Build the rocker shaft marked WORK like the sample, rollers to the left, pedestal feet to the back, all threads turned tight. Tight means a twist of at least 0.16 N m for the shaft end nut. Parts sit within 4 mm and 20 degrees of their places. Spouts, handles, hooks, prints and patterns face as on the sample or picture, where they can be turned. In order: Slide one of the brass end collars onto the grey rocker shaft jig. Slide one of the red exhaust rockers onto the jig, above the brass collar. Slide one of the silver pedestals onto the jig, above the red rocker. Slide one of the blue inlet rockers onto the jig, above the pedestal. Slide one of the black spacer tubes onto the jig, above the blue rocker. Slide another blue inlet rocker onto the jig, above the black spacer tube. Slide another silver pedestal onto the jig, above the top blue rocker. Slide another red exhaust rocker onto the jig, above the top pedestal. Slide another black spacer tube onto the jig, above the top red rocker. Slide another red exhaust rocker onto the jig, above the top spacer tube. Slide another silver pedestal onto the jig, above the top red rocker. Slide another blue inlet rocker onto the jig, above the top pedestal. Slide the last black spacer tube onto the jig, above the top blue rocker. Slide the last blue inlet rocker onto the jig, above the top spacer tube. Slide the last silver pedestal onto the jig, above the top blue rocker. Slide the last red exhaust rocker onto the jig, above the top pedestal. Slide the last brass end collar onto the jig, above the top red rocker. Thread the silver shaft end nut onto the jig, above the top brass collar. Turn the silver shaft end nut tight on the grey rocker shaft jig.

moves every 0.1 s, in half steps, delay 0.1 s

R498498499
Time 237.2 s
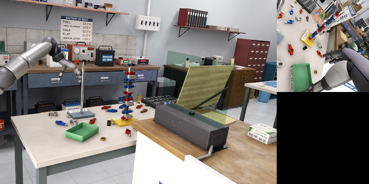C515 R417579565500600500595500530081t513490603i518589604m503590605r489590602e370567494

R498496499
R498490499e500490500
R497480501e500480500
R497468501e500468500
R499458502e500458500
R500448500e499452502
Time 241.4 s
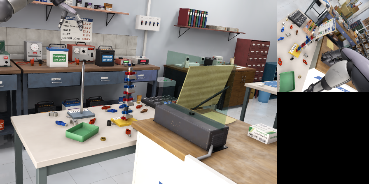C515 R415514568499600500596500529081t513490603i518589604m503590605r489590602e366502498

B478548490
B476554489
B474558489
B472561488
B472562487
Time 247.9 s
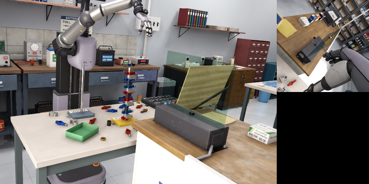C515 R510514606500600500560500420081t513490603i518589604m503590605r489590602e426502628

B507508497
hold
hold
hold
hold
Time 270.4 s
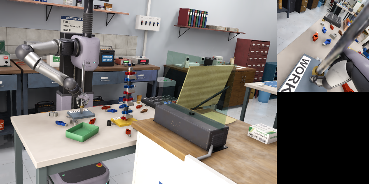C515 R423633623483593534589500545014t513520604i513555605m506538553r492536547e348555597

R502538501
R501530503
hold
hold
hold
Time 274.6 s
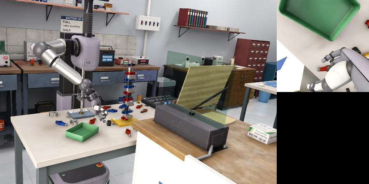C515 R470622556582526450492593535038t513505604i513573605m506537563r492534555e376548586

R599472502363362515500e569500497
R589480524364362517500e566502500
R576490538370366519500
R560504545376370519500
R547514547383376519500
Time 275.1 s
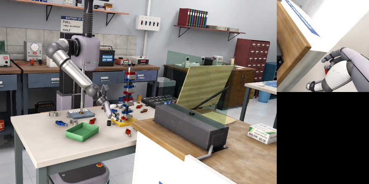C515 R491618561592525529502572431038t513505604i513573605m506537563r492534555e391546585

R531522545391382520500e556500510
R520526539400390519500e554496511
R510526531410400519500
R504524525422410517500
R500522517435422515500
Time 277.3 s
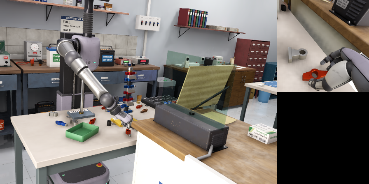C515 R498640572519591538589500455026t513512604i512565605m506537563r492534555e415556592

R501530503t500504500i500494500
R501520503t500504500i500495500
Rt500504500i500494500
Rt500504500i500494500
Rt500504500i500494500
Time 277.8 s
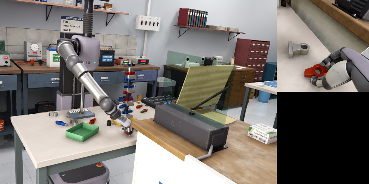C515 R498646572519591538589500455017t513518604i513557606m506537563r492534555e416562594

Rt500502500i500497499
Rt500508498i501492497m500500498r500500499
Rt501514497i502487496m500500497r500500497
R499494502t501515496i502486495
R499468502t501515497i502486496m500500497
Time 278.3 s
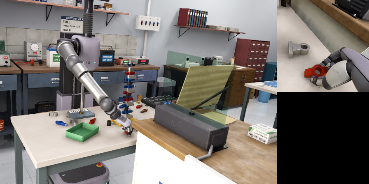C515 R498646572519591538589500455015t513519604i513555605m506537561r492534554e416562594

R497436503m500500497r500500498
R487404506500492500500r500500498
R473384510500482500500m500500497r500500498
R455376514500470500500
R441378517499462502500m500500498r500500498
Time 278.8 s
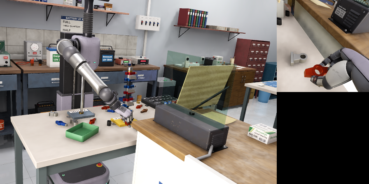C515 R496629573517591539592500460014t513519604i513555605m506537557r492534551e412550590

R431382522497456501500m500500498
R425384526497454501500
R423386530498452499500m500500498r500501498e437424503
R424388534499452502500
R428388540499452502500
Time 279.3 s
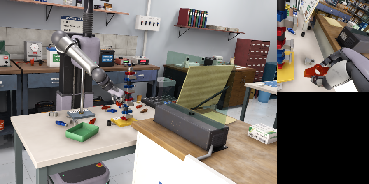C515 R480604577504591540600499491014t513519604i513555605m506537554r492534548e398531588

R431388545499452502500
R432390552500452500500m500501499r500501499
R435390557498450499500
R437392564498450499500
R439394569497452501500
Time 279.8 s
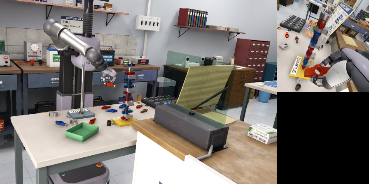C515 R465581587490592538597499526015t513519604i513555605m506538553r492535547e386517592

R437400575499452502500
R431406579500452500500
R422416580500452500500
R415428582500452500500
R408446584500454500500
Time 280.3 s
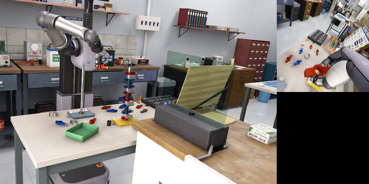C515 R449561603478592531582500557015t513519604i513555605m506538552r492536547e375509599

R403464582498456499500
R408484573500466500500
R416498563500478500500
R432506552e432542507
R447510541e441552500
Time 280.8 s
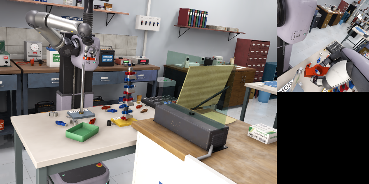C515 R430556618472593524565500576015t513519604i513555605m506538552r492536547e359509604

R467508526
hold
hold
R501500503
hold
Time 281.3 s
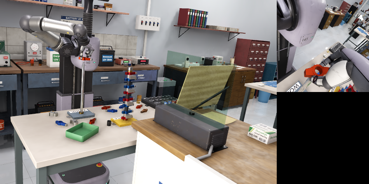C515 R424557623472593524564500577015t513519604i513555605m506538552r492536547e351516604

hold
R501504503
R501510503499498502500
R501520503
R501526503
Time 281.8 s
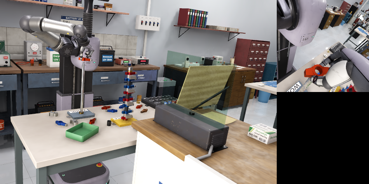C515 R424558623471593524564500577015t513519604i513555605m506538552r492536547e351516604

R501530503
R501532503
R501536503500498500500
R501544503500494500500
R501562503500488500500
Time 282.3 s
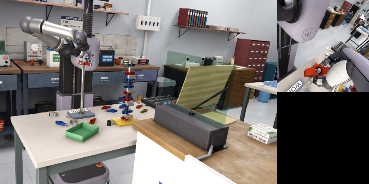C515 R423566623470592524563500578015t513519604i513555605m506538552r492536547e351517603

R502584501498480499500
R503606503498472499500
R503622503500466500500
R502632505500464500500
R501636503500462500500
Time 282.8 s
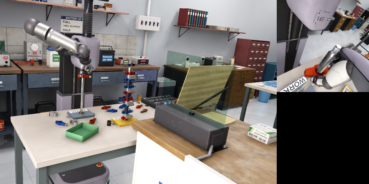C515 R423587623466592518548500588015t513519604i513555605m506538552r492536547e360519597

R501636503499462497500
R501634504499462497500e590554462
R501634504498464499500e592566467
R501632504500464500500
R501618504500468500500
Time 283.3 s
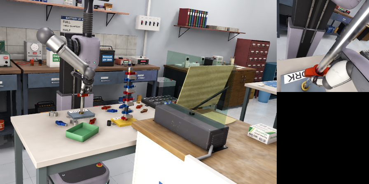C515 R423616623463592508522500598015t513519604i512555605m506538552r492536547e379529588

R501600504501474498500
R501578503499482497500
R499562502498488499500
R499544502
R501532503
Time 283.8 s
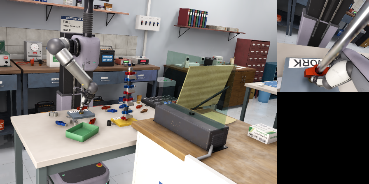C515 R423636623462593502505500600015t513519604i512555605m506538552r492536547e393541586

R501518503
hold
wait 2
Rt500507498i501493498
Rt501500500i500499500
R500496500t500498500i500502500
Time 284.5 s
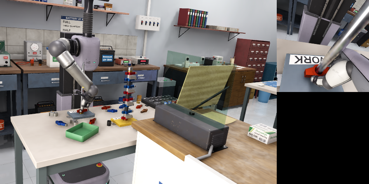C515 R423639623462593502505500600015t513519604i512555605m506538552r492536547e395544586

R500490500t500498500i500503500
R501478503t500497500i500504500
R504466499t500493500i500509500m500499502r500499502
R523456489500494500500t500486500i500516500m500499506r500499504
R545454476500488500500t500484500i500518500m500498506r500498505
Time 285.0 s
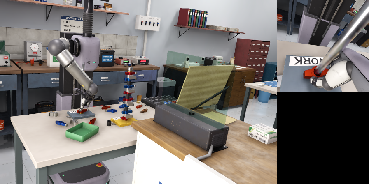C515 R423636623462593502505500600022t513515605i512560606m506538553r492535547e394542586

R560462456499474502500t500488500m499499506r500498505
R561474437501464504500t500494500m499500505r500499505
R547492423501456504500r500500504
R526510416499454504500
R498514410499452504500
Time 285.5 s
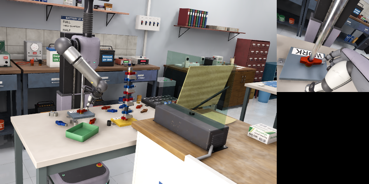C515 R434630612461592495486500599045t513500605i512578606m505537561r492533554e404540588

R477510409499452504500e514514503
R466504411497454503500e500504500
R465502419497458503500e496502499
R469510433497468503500
R477518451499476504500
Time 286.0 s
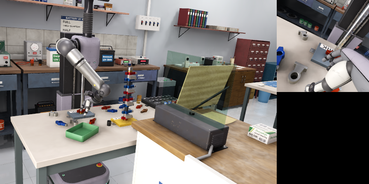C515 R430632592464591481453500588045t513500605i512578606m505537562r492533555e407542589

R487518472
R494510487
R499502497498498499500
hold
hold
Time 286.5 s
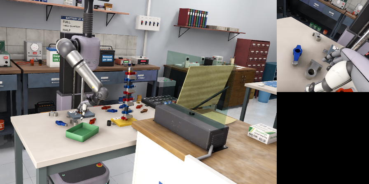C515 R427635585464590477444499583045t513500605i512578606m505537562r492533555e408544589

hold
hold
R487510508
R474520514
R469530514
R476534513
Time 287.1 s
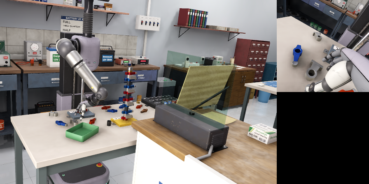C515 R425636586465591476444500583045t513500605i512578606m505537562r492533555e407545588

R487534508
R494532506
R497526503
R499520504
R499512502
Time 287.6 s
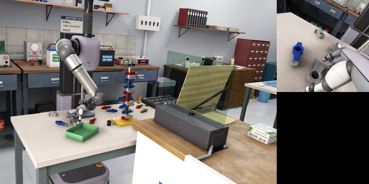C515 R422643588465590476444500583045t513500605i512578606m505537562r492533555e407549588

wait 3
Rt500503500i500497500
Rt500504500
Ri500497500
Rt500503500i500497500
Rt500503500i500497500
Rt500503500i500497500
Rt500503500i500497500
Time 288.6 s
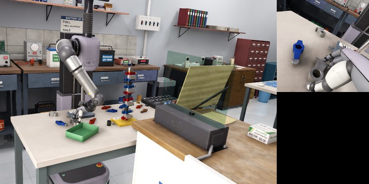C515 R422645587465591476444500583038t513505605i512573606m505537562r492533555e407550588

Rt500503500i500497500
Rt500503500i500496500
Rt500503500i500496500
Rt500503500i500499500
Rt500502500i500498500
Rt501507499i501492499m500500498r500501498
Rt501513499i501486499m500500497r500500497
R501494503t501513499
R501468503t501516498i502484498m500500497r500500498
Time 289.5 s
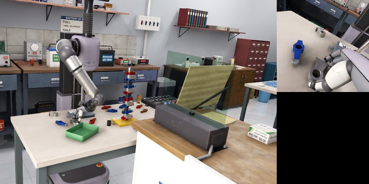C515 R422645587465591476444500583031t513509604i512568605m505537560r492534553e407550588

R503438503500504500500r500500498
R509414503500514500500m500500497r500500498e470448494
R517406506500528500500r500500498
R523416508500538500500
R528428510500544500500m501500498r500500498
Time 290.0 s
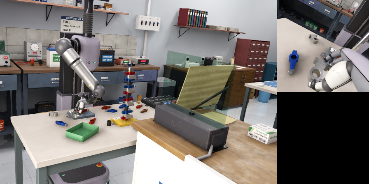C515 R423631588463591480452500588030t513509604i513568606m505537556r492534550e403542587

R531440509500546500500
R535444510500546500500
R535446510500546500500m500500498r500501498
R536446511500546500500
R534446512500546500500
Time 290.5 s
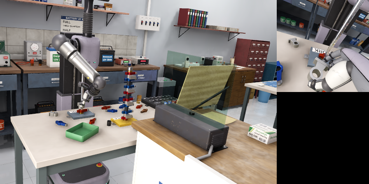C515 R430618590458591493485500599031t513509604i513568606m506537554r492534548e399536587

R534444512501546503500
R532444511502546501500m500501499r500501500
R533444510500546500500
R531444509500546500500
R530444511500546500500
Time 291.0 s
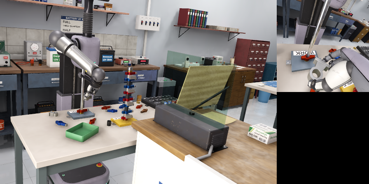C515 R437607593458591508519500598031t513509604i513568606m506538552r492536547e395531588

R528444510500546500500e467480503
R528442510500546500500e464480504
R528442510500546500500
R528442510500546500500
R526442511500546500500
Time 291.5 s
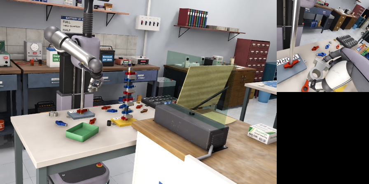C515 R444594595464591522551500586031t513509604i513568606m506538552r492536547e389526589

R526440511500546500500
R524440511500546500500
R524440509500546500500
R524440509500546500500
R524440511500546500500
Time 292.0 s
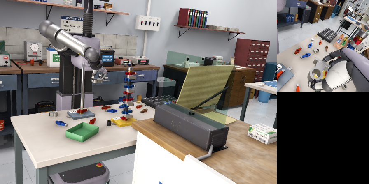C515 R449582597473591533578500563031t513509604i513568606m506538552r492536547e381520591

R524440511500546500500
R522440510500548500500t502516498i500485497
R522440510501546498500
R522440510501546498500
R524438511500546500500
